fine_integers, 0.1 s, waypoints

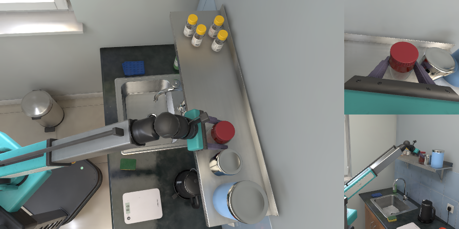R 669 -666 1558, 53 -63 -57, -77 -64 0, 79. Camera 337 -548 2359, 33 8 -94, 59 -80 13
66856,-66589,155781,22534,-10476,11724,7942

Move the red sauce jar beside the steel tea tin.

66867,-66641,155594,22506,-10429,11714,8943
